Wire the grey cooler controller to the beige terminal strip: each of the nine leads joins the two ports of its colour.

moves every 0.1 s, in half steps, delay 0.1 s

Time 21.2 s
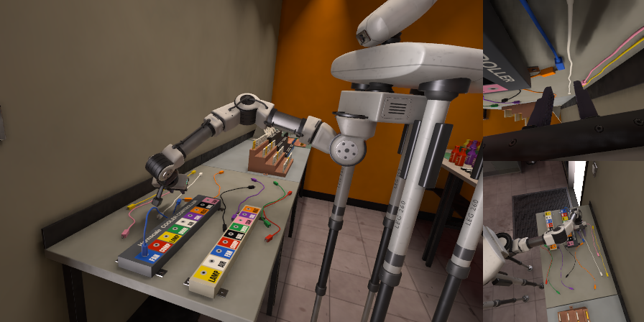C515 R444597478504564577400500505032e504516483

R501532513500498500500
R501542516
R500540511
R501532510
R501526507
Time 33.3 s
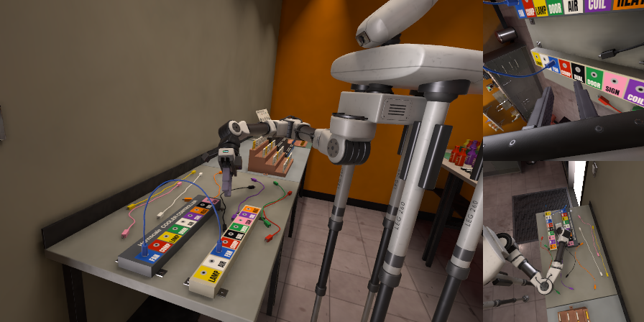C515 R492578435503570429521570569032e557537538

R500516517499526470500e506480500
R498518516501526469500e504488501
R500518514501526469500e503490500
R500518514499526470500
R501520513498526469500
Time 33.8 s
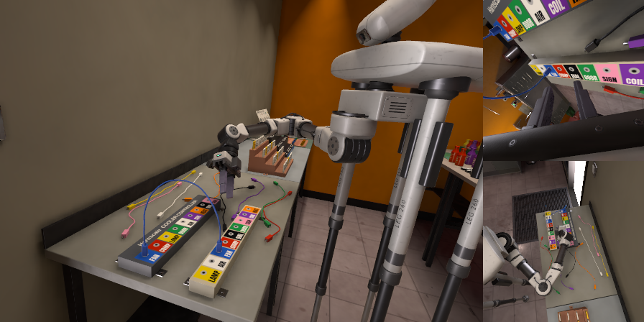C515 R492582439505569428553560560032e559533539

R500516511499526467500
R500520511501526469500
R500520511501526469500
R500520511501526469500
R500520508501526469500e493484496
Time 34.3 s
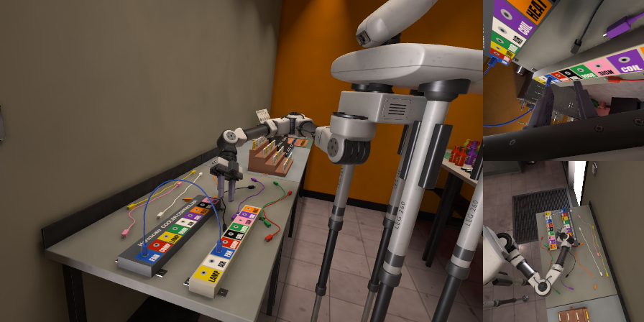C515 R492587442507567426579541544032e560532539

R500522506501526469500
R500522503501526469500
R501524501502524468500
R501526499502524468500
R500532494501522472500
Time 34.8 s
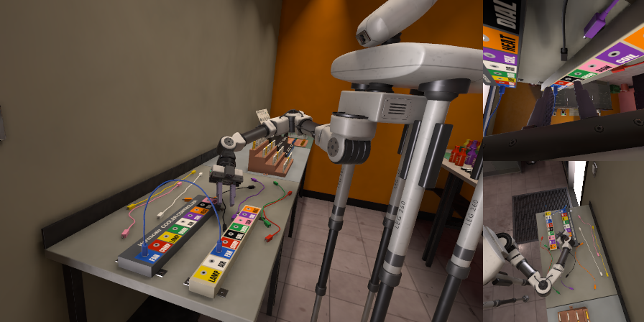C515 R492592444508565425596516525032e559529538

R500536492500518477500
R502524493500510486500
R500510497
hold
hold
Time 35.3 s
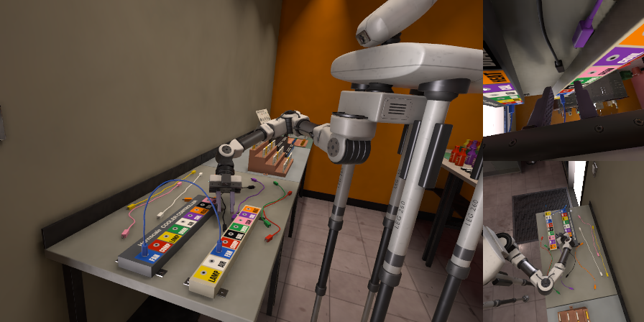C515 R492599442510564424599500512032e556530537

hold
R502514490501500501489e492496497
R500530480
R500538480503500500500
R499538487
R500532492
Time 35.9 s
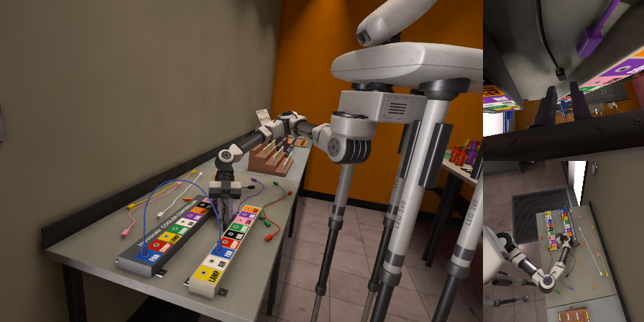C515 R492604439510565425599500513021e553531536

R502524493
R500514494
R500508497501500501500
hold
hold
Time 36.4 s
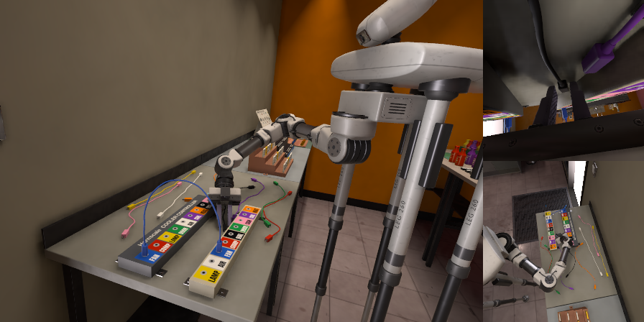C515 R492609438509566425599500513021e551534536

hold
R500500500500500500479
hold
hold
hold
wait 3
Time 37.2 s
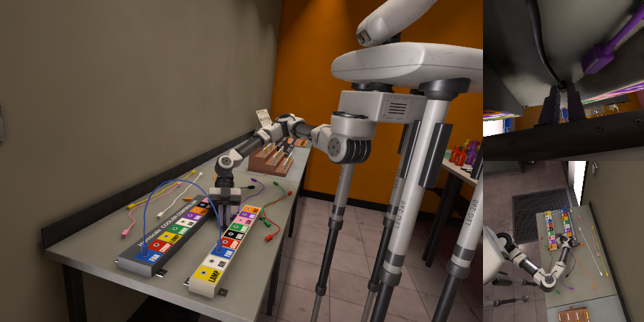C515 R492609438509566425599500513012e551534536

hold
R500478500500500500507
R499456501503500500500
R497442506514500506500e500422492
R496446507527498513500e492396480
R494452506535498516500e493398476
R491458508538496516500e495422477
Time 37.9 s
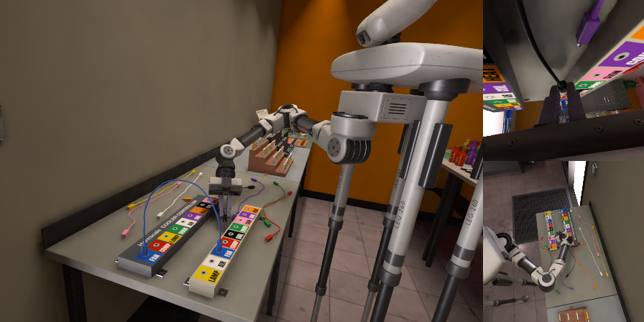C515 R492599439507573432599503513012e551521534

R490462510538496516500e495438477
R488460511538496516500e493446479
R488460511539496515500e490454479
R487460512538496513500e488464479
R486462514538496513500e482474478
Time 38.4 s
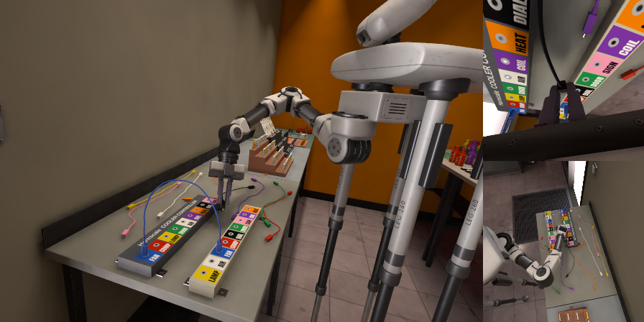C515 R489589441497591459597512519012e549505529

R483460517539496512500e478480480
R478462518539496512500e469490477
R473470521541496511500e461500477
R466484522541494511500e451512475
R460500525541494511500e444522473
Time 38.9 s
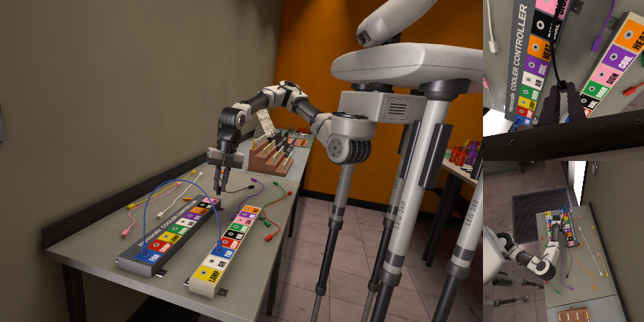C515 R484579445487599491595515527012e543501523

R463516528539494509500e442534475
R468524531541496508500e444540476
R474528533541496508500e450534474
R480530534541496508500e455512465
R482530534542496506500
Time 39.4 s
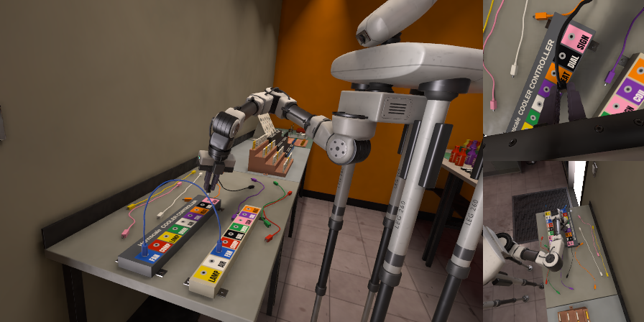C515 R476583452479595525592511536012e529509517

R485528534542496506500
R485532536541496505500
R485534536537496504500
R485534534524498502500
R488530525511500500500
